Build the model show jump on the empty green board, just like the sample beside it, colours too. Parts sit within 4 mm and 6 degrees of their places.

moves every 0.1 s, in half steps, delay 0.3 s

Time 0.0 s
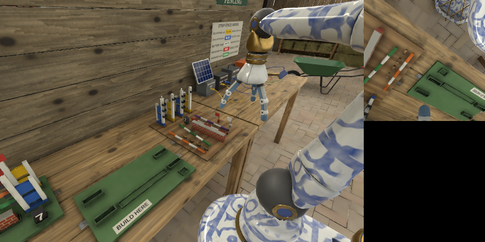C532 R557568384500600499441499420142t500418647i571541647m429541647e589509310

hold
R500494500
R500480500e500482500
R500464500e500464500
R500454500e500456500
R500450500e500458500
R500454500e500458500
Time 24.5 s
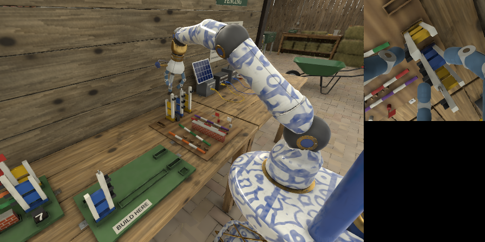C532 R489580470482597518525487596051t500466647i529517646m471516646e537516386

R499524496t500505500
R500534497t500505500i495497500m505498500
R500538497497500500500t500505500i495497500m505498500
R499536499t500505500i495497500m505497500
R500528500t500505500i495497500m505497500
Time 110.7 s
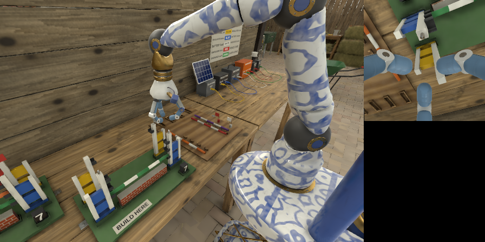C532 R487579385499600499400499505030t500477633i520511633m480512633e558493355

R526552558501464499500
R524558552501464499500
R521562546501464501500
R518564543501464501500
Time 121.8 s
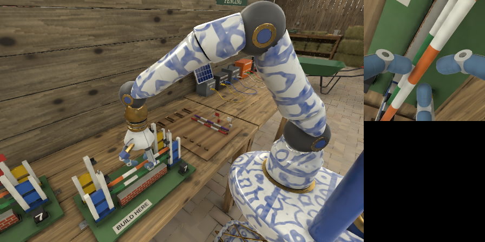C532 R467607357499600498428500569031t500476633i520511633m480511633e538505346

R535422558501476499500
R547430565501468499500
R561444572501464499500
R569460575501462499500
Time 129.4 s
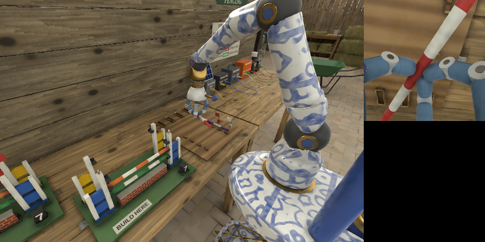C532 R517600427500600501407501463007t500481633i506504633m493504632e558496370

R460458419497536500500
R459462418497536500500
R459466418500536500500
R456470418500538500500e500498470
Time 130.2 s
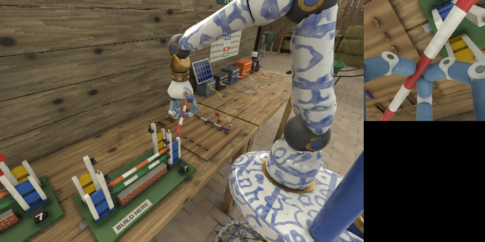C532 R499583393501600501402501518007t500481633i506504633m493504632e565491355

R442496420500536500500
R436504426500536500500
R433510428499536501500
R432522435499528501500
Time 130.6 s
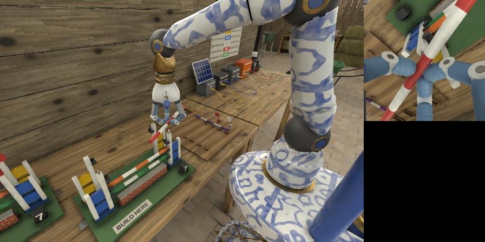C532 R487579374501600501410501544007t500481633i506504633m493504632e560492350

R435530448499520501500
R454534469
R478532488
R493520498
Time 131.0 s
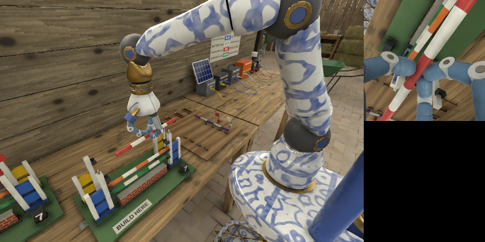C532 R474580361502600501423501564007t500481633i506504633m493504632e549498344

hold
hold
R501500501500502500500
hold
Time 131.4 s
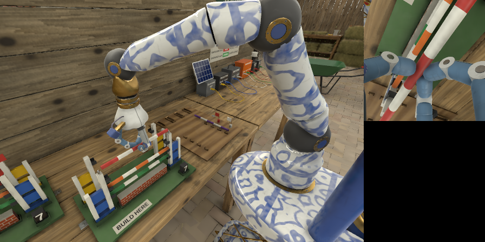C532 R466587355502600501427501569007t500481633i506504633m493504632e542502342

hold
R501506504
R501512507501500499500
R500514506504500496500
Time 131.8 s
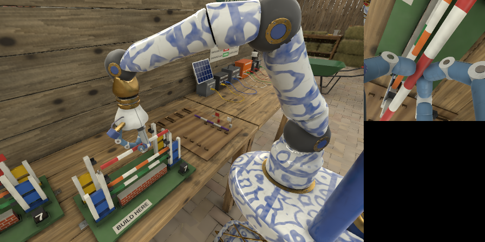C532 R466588355501600501428501569007t500481633i506504633m493504632e542502342

R499512501507500493500
R497508497506500495500
R496504496
R499508499496500504500
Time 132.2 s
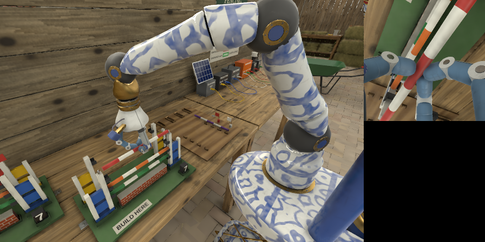C532 R466590356503600502428501569007t500481633i506504633m493504632e541503342

R500514500493500507500
R501516501494500505500
R501518501
R501518501
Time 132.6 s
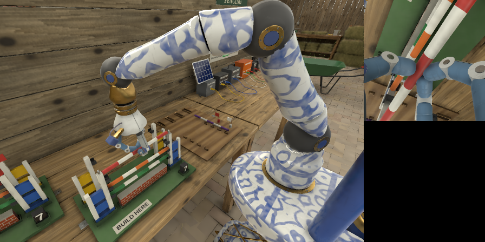C532 R465592355504600503428501569007t500481633i506504633m493504632e539504341

R501516501e496504490
R501514501e497502491
R500512500
R501510501
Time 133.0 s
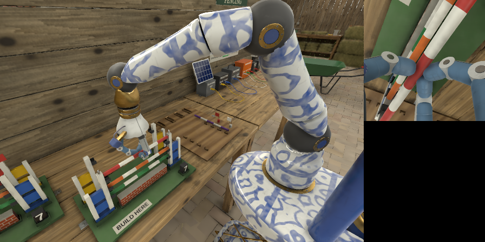C532 R465595355502600501428501569007t500481633i506504633m493504632e539504342

R503508500
R501504499
R500502500
hold
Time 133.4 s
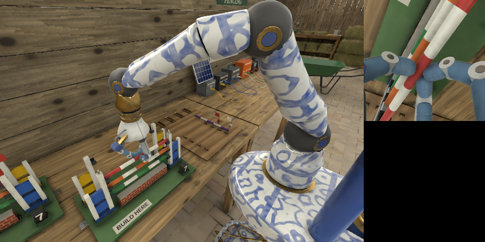C532 R465598356502600501428501569007t500481633i506504633m493504632e538505341

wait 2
Rt500502498i500499498m500500498
Rt500499500i508504500m492504500
Rt500496500i514507500m488507501
Rt500496500i514507500m487507501
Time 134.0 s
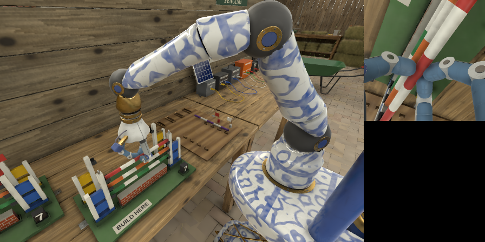C532 R466599356502600501428501569006t500481633i506504633m493504632e538505341

hold
Ri504502500m496502500
hold
R500496500
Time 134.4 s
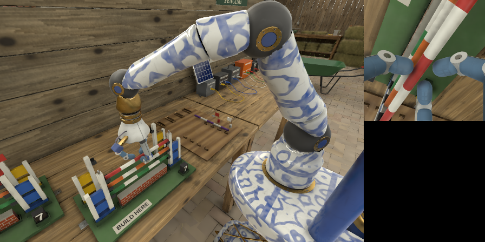C532 R466599356502600501428501569027t500477633i518510632m482511632e538505341

R500480500
R503462503
R516452515500502500500
R532448528500504500500
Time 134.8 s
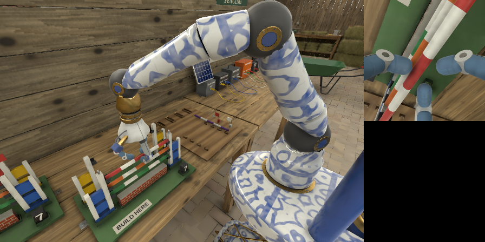C532 R466599356502600501428501569031t500477633i520512632m480512632e538505341

R548448548500512500500
R560454564500522500500
R568464573500530500500
R568476579501534499500
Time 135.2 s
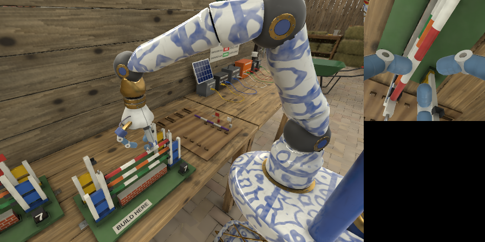C532 R470588360501600501430500571031t500477633i520512632m480512632e544501343

R565490582501536499500
R563498583501538499500
R563506586501538499500
R561514586500536500500
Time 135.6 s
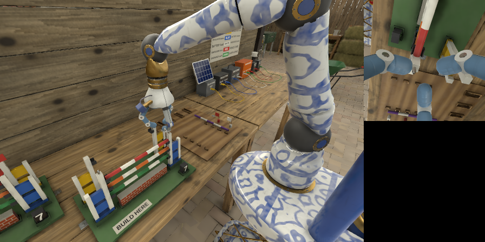C532 R483581374501600501445500583031t500477633i520512632m480512632e556494348

R559520584500536500500
R558526586501536499500
R556530584503536500500e491504514
R554534584501536501500
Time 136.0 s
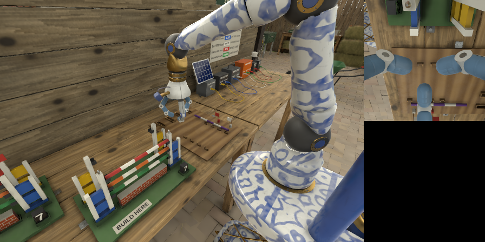C532 R499583394500600500474500596031t500477633i520512632m480512632e563491353

R554536584500536500500
R554540584501536499500
R551544581503536500500
R551544578501536501500
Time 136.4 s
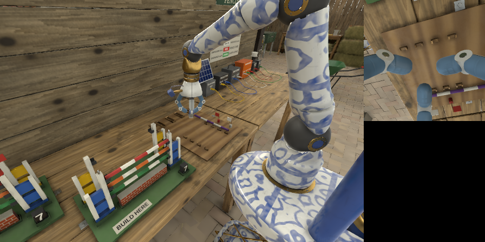C532 R512590412500600500501500600031t500477633i520512632m480512632e561492357

R551546581500536500500
R549548580500536500500
R550550577501536501500
R551550578503536500500
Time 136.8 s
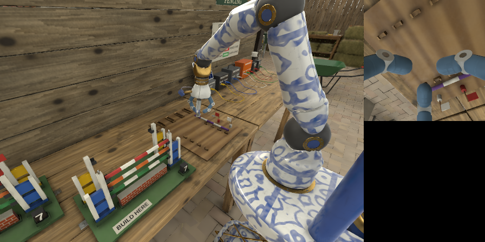C532 R524600430500600500529500596031t500477633i520512632m480512632e555496365

R551552578503536500500
R548554575501534501500e475548564
R547552571501528501500
R544550565501520501500
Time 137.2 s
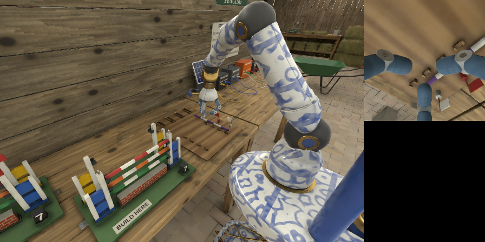C532 R535611447500600500554500584031t500477633i520512632m480512632e547503377

R532544546500510500500
R517534525
R507518510503500500500
hold
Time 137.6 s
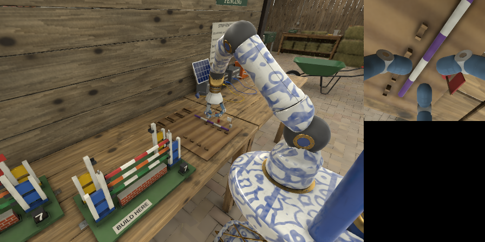C532 R544621460500600500568500573031t500477633i520512632m480512632e544514392

hold
hold
R500508500
R500520500
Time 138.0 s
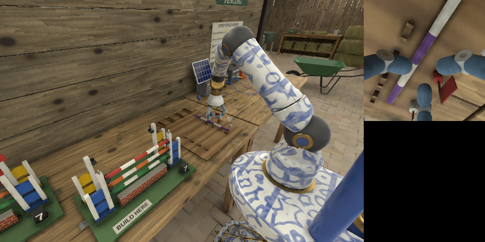C532 R547626464500600500569500572031t500477633i520512632m480512632e544517396

R500530500
R500534500
R500530500
R500524500
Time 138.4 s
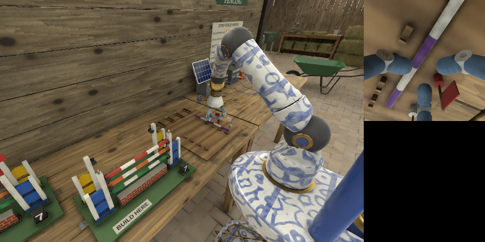C532 R547629464500600500569500572031t500477633i520512632m480512632e543518397

R500512500
R500502500
hold
hold
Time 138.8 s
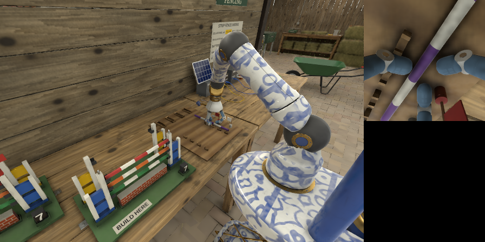C532 R547635464500600500569500572031t500477633i520512632m480512632e543521400

Rt500506500i496498500m504498500
hold
Rt500506500m504498500
Rt500504500i496498500m504497500
Rt500503500i496498500m504497500
Rt500503500i496498500m504497500
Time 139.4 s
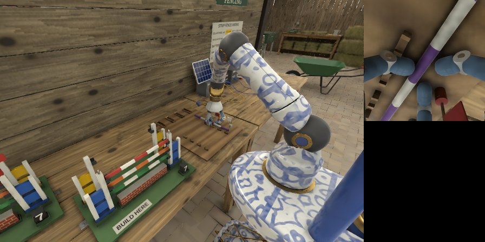C532 R547635464500600500569500572024t500481633i518510632m482511633e542522400

Rt500499500i496498500m504497500
Ri496497500m505497500
Ri496497500
Ri496497500m505497500
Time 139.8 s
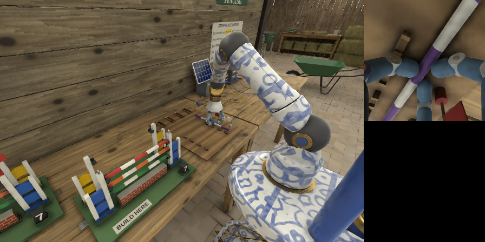C532 R547635464500600500569500572016t500484633i514509632m486508633e543522400

Ri496497500m505497500
Ri496497499m505497499
Ri495497499m505496499
Rt500502499i499499499m501498499
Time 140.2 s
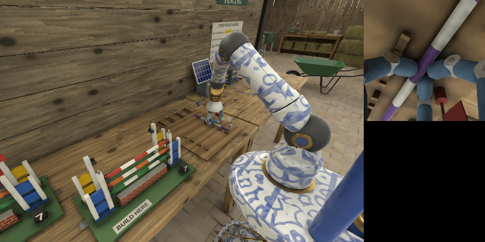C532 R547635464500600500569500572011t500483633i510506633m490506633e543521400

Rt500504498i497497497m503497497
Rt500505497i496497495m505496495
hold
hold
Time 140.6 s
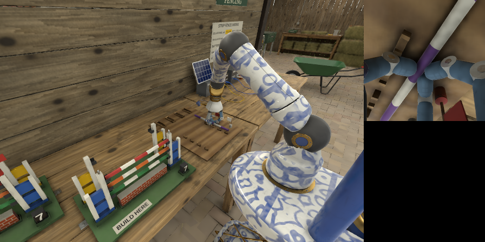C532 R547635464500600500569500572007t500482633i507505634m494505634e543521400

R500482500i496496497
R499464499
R489454488
R475452476499496499500
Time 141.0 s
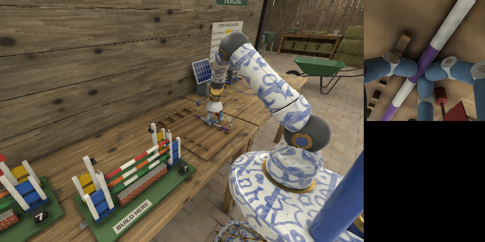C532 R547635464500600500569500572007t500483633i507505632m494505633e542522400

R456452459499488499500
R438452445500478500500
R429454438500470500500
R426456435499466499500
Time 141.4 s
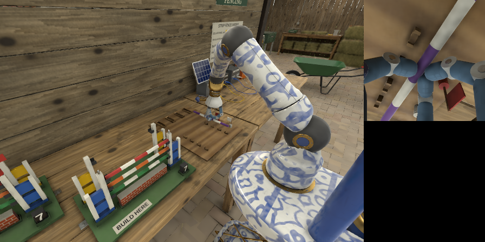C532 R544626461500600500568500573007t500483633i507505633m494505633e543516394

R424458436499464499500
R426458438500464500500e498480448
R426458438499464501500
R426458438497462500500
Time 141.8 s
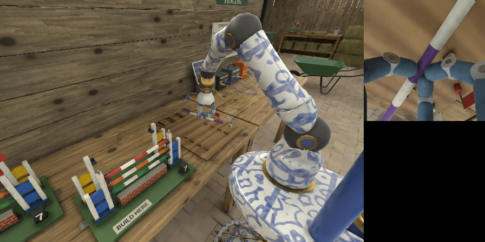C532 R529616449500600500552499586007t500483633i507505633m494505633e542509382

R426458438499462499500
R426458438500464500500
R427458437499464501500
R427458437499462501500
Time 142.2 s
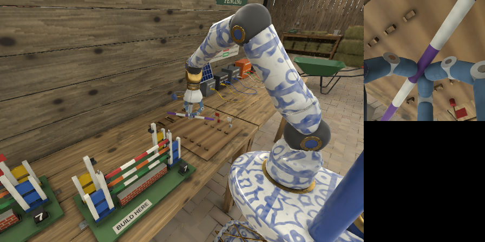C532 R513607435501600500526500597007t500483633i507505633m494505633e543504371

R427458437500464500500
R427458434499464499500
R430458434499462499500
R430460434499464501500
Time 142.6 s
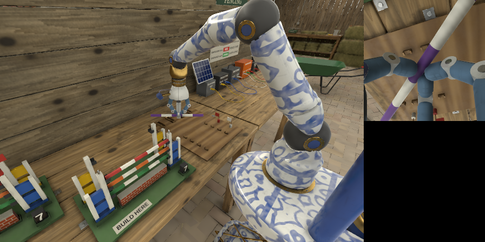C532 R496597422500600500498500600007t500483633i507505633m494505633e543502364

R432462430499464501500
R433464428499462501500
R435468427500462500500e475516476
R435472424500464500500
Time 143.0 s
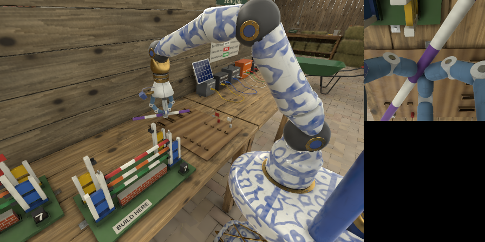C532 R480588408501600500470500595007t500483633i507505633m494505633e541503360

R436478420497464500500
R439488420497466500500
R445506423500474500500
R453522432500482500500
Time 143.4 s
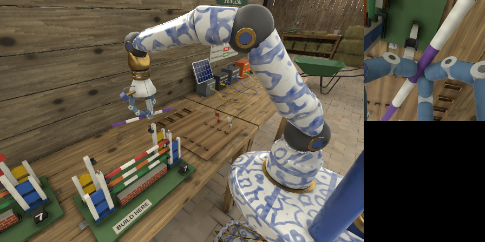C532 R467582394501600501447500585006t500483633i507505633m494505633e536506355

R472532458
R489536483499498501500
R497522494
hold
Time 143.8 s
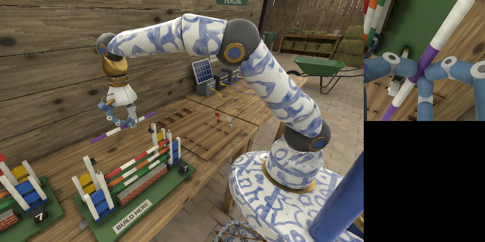C532 R452582375502600501428501570006t500483633i507505633m494505633e529513351

R501500501
R501500501
hold
R501506499499500501500
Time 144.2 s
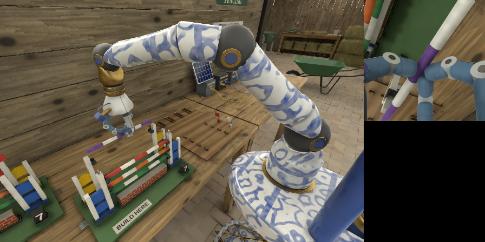C532 R451587373502600500428501569006t500483633i507505633m494505633e527514350

R503512500
R503512500503500497500
R501512499507500493500
R497508497506500495500
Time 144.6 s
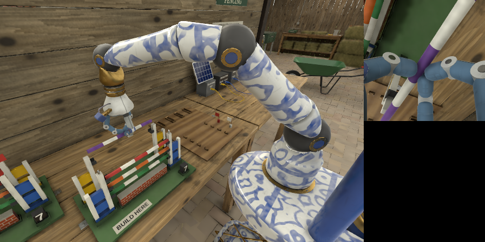C532 R451587373501600500428501569006t500483633i507505633m494505633e528514350

R496504496
R497508497496500504500
R500516497493500507500
R501518501494500505500
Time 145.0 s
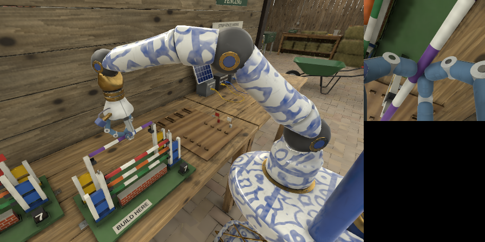C532 R451590372504600503428501569006t500483633i507505633m494505633e526516349

R504518504
R503516503
R501512501
R500510500
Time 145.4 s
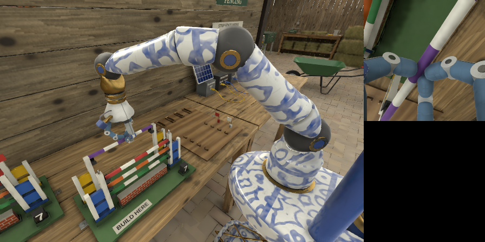C532 R451593372501600499428501569006t500483633i507505633m494505633e527515350

R500510500
hold
hold
hold
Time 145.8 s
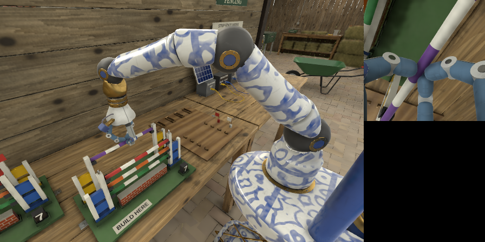C532 R451596372501600499428501569006t500483633i507505633m494505633e527515350

Rt500504498i498497497m502497497
Rt500500499i504501499m496501498
Rt500496500i510505500m489505500
Rt500494500i513506500m487506500
Rt500494501i511505501m487506501
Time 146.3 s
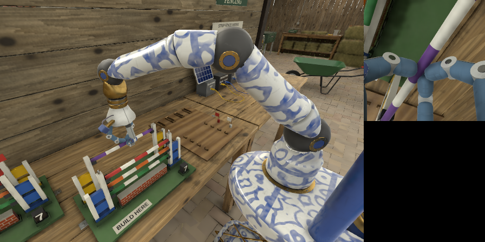C532 R451597372501600499428501569007t500483632i507505632m494505633e526515350

Rt500497500i506503500m493503500
Rm497501500
hold
R500494500
